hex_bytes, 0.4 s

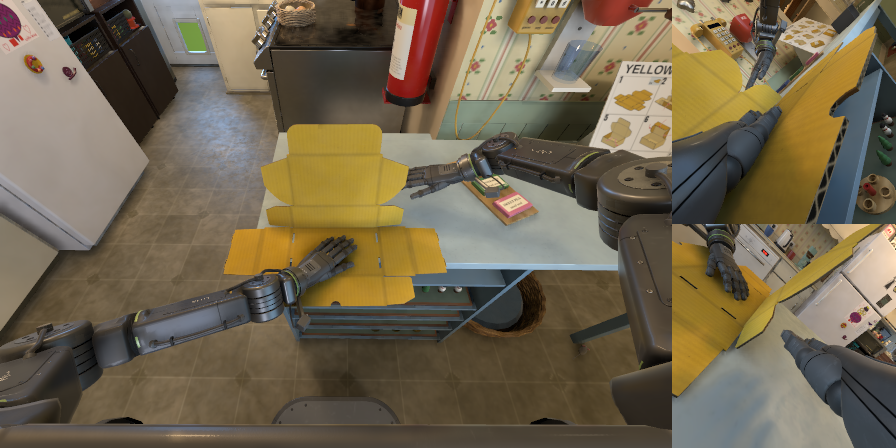R 226 516 472, -21 98 3, -97 -22 15, 28, tips 51 85 63, 23 121 81, 4 129 85, -15 122 82, -34 103 71. L -8 590 295, 31 90 31, -64 44 -63, 26, tips 47 -88 62, 23 -123 77, 4 -130 85, -15 -123 80, -33 -103 71. Base. Head 0 52. Camera 1343, 0 80 60, 100 0 0

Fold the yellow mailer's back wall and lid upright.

AE5645701989800757B077E38197F38008008008008008008008008008008008008037FD801800800800B808008008007F782784C800800800800800800800800800800800800800800
